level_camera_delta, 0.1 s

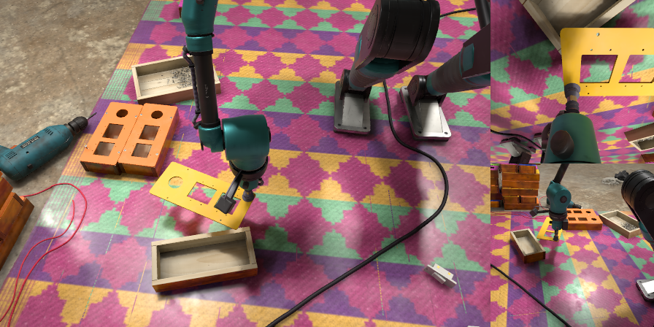R 2 630 392, 0 100 -2, -98 0 20, 0. Camera 723, 0 80 60, 100 1 0

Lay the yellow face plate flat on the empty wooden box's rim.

R495504472500467501500
